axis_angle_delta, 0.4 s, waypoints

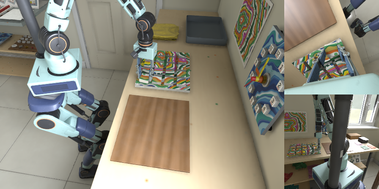R 424 -79 74, 0 0 -100, -85 53 0, 47. Camera 270 -843 712, 13 70 -70, 98 -18 -1

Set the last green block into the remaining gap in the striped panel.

position: 0.7 3.1 -0.8; rotation: 0.01 -0.02 1.00 12.1; gripper: 3.9
